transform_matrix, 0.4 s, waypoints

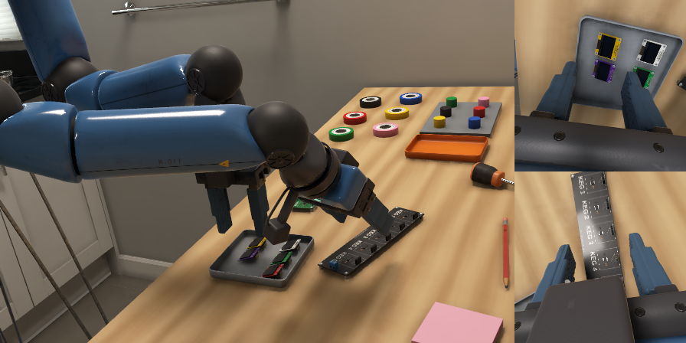R 613 115 57, 30 57 -77, 88 -47 0, 62. L 443 93 55, 2 -1 -100, 99 -12 2, 50. Camera 734 -580 433, -33 86 -38, 94 30 -14
right matrix: 0.361 0.882 0.302 0.613 0.675 -0.471 0.568 0.115 0.644 -0.001 -0.765 0.057; gripper: 0.062
left matrix: 0.116 0.993 0.022 0.443 0.993 -0.116 -0.006 0.093 -0.004 0.023 -1.000 0.055; gripper: 0.050

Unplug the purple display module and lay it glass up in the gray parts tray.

right matrix: 0.408 0.845 0.345 0.604 0.648 -0.534 0.542 0.058 0.643 0.002 -0.766 0.113; gripper: 0.094
left matrix: -0.008 0.992 0.126 0.419 1.000 0.011 -0.021 0.145 -0.023 0.126 -0.992 0.108; gripper: 0.094
